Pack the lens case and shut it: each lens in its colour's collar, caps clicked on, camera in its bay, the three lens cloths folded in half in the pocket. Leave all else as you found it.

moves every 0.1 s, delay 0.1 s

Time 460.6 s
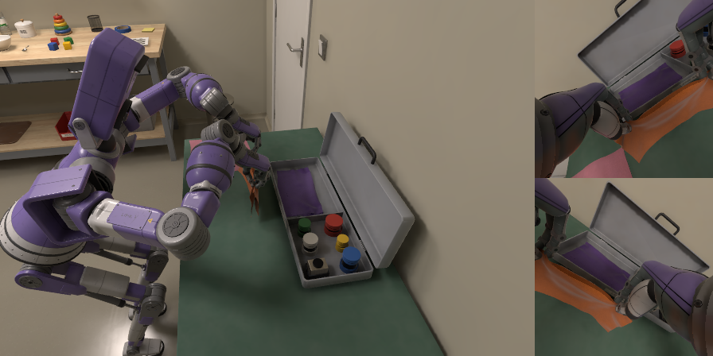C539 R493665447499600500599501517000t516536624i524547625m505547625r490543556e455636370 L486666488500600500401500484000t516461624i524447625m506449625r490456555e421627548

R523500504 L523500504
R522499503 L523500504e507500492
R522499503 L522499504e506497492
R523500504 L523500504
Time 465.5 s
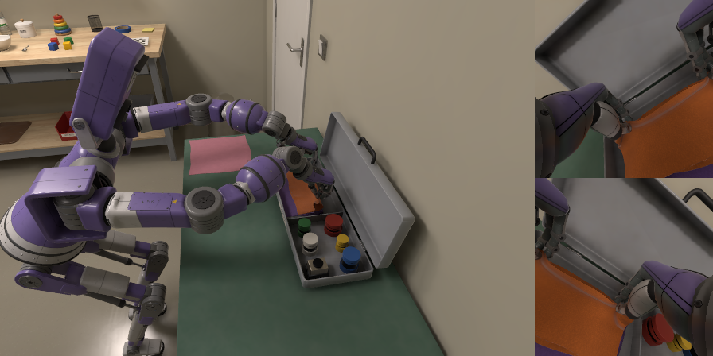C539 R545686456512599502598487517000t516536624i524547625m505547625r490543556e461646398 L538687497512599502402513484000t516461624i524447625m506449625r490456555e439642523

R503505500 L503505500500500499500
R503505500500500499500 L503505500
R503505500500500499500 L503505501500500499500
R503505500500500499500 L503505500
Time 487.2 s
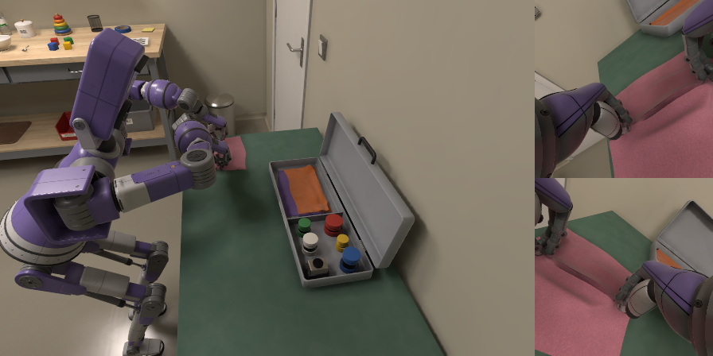C539 R453698514501600501599499517000t516541622i524554625m506555624r490541560e451644438 L447697557501600500401501483000t515459623i523448626m506448624r490457556e350644571

R498504501r500501497
hold
hold
Rr500501499
hold
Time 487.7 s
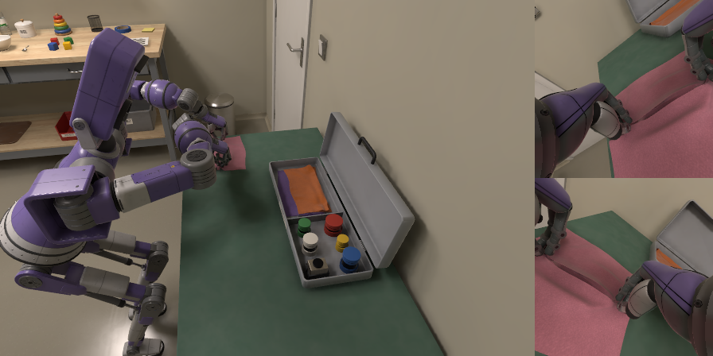C539 R453698514501600501599499516000t516540622i524553625m507555624r490543556e451644438 L447697557501600500401501483000t515459623i523448626m506448624r490457556e350644571

hold
R498503500 L500500501
R498501500 L500498501
R498498500 L500496500
R498496500 L500494500
R499494500 L500493500
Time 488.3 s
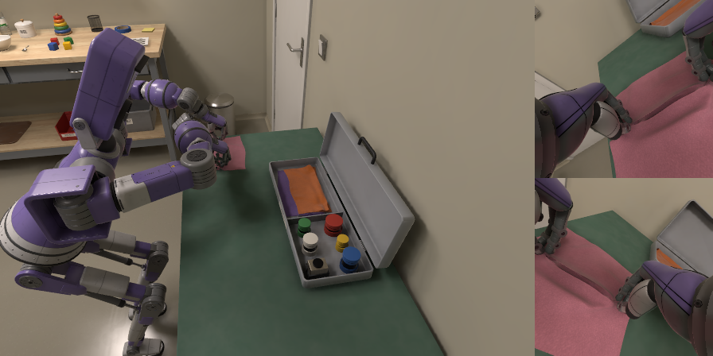C539 R452697514500600500599499517000t515540622i524553625m507555624r490543556e451644438 L447696557501600500401501483000t515459623i523448626m506448624r490457556e350644571

R500493500t501507498 L500493500
R500493500 L500494500
R501493500 L500494500
R500493500m499497499 L500494500
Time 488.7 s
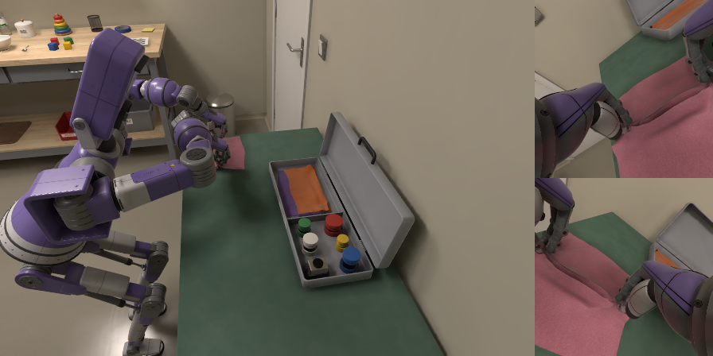C539 R452694514500600500599500517000t515541623i524553625m507555624r490543556e451642438 L447693557501600500401501483000t515459623i523448626m506448624r490457556e349644571

R500493500 L500493500
R500494500 L500493500
R500494500 L500493500
R500494500 L500494500
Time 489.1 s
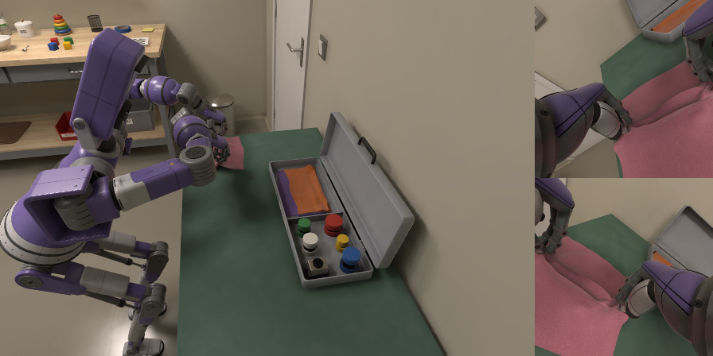C539 R452692514500600500599500517000t515540623i524553625m506555624r490543556e451641438 L447691557501600500401501483000t516459623i523448626m506448624r490457556e349644571

R500494500 L500495500
R500495500 L500496500
R500497500 L500497500
hold
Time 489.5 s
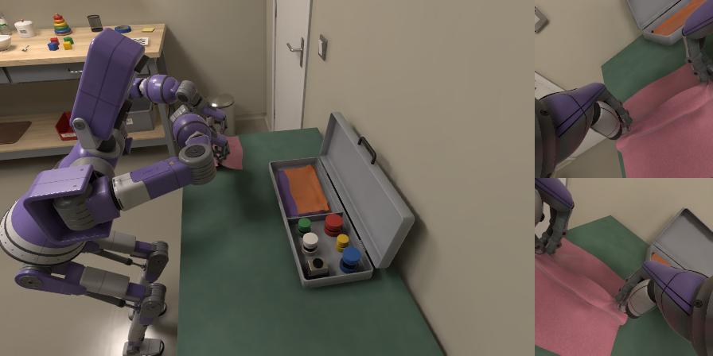C539 R452689514500600500599500517000t515540623i524553625m506555624r490543556e451640438 L447689557501600500401501483000t516459623i523448626m506448624r490457556e349644571

hold
hold
R500500500
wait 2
R500496500 L500496500
R501492500 L500493500
R501488500 L500489500
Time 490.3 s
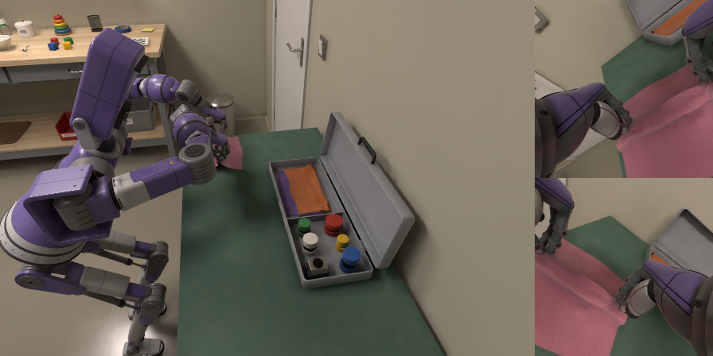C539 R452689514500600500599500517000t515540623i524553625m506555624r490543556e451639438 L447688557501600500401501483000t516459623i523448626m506448624r490457556e350644571

R501486500e499488500 L500487500
R500485500e498482500 L499485500
R500485500e498482499 L499485500
R501485500e498484499 L500485499
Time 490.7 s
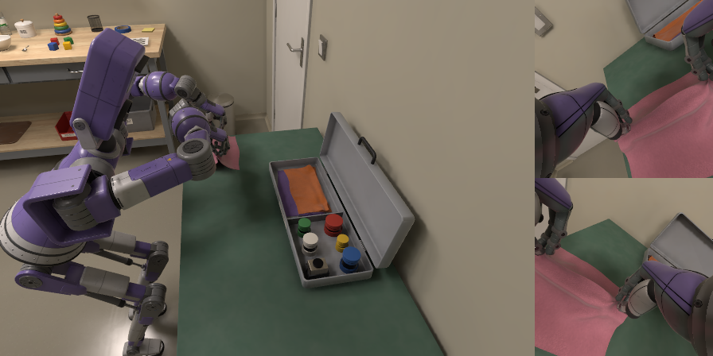C539 R452683514500600500599500517000t515541623i524553625m506555624r490543556e450635438 L447683557501600500401501483000t516459623i523448626m506448624r490457556e350644571

R501485500e498485499 L500486499
R501485500e496484500 L500486500
R500485500e496483500 L499485500
R500485500e496483499 L499485500
